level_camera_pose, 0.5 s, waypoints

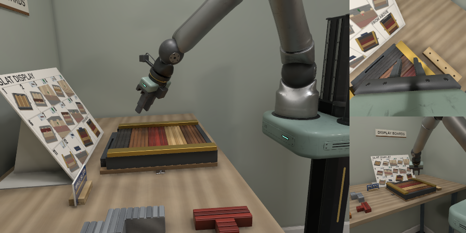R -115 177 875, -47 82 32, 55 0 83, 31. Base. Camera 1150, -1 23 97, 100 3 0
R471544469453582532555500583031 B500500500

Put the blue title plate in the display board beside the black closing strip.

R455544459479582553593500538024
